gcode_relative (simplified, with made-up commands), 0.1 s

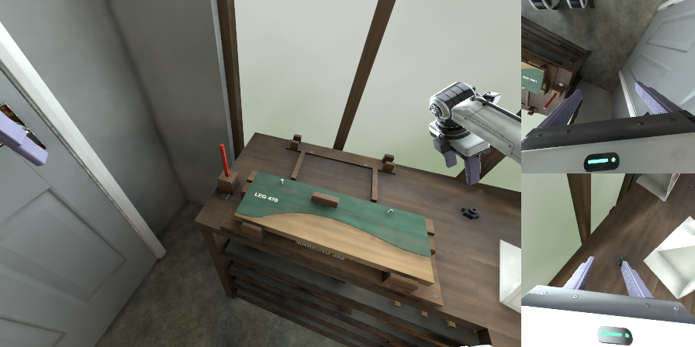R 491 -643 115, -13 -58 -80, -99 7 11, 66. L 430 351 337, 20 0 -98, -11 99 -3, 128. Base. Head -9 46. Camera 150 -12 548, 69 -10 -72, -15 -99 0

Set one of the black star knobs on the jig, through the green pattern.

T1 G91 G1 X-11.0 Y4.1 Z-14.5 A-4.8 B-0.2 C-5.0 S66.2
